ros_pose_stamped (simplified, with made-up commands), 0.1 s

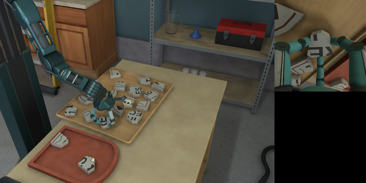R 494 -34 32, 0 0 -100, 7 -100 0, 52, tips 0 -35 152, 30 17 152, -30 17 152. Base. Camera 1062 -829 899, -36 72 -59, 90 44 -2
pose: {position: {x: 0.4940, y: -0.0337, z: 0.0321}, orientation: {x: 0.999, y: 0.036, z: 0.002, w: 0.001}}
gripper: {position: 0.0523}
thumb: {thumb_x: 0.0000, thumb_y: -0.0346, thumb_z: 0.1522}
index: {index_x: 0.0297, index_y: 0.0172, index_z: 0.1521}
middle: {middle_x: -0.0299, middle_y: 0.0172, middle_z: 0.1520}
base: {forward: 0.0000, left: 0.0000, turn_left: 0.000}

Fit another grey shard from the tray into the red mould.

pose: {position: {x: 0.4942, y: -0.0341, z: 0.0496}, orientation: {x: 0.999, y: 0.042, z: 0.002, w: 0.001}}
gripper: {position: 0.0372}
thumb: {thumb_x: 0.0000, thumb_y: -0.0238, thumb_z: 0.1485}
index: {index_x: 0.0158, index_y: 0.0088, index_z: 0.1468}
middle: {middle_x: -0.0170, middle_y: 0.0099, middle_z: 0.1474}
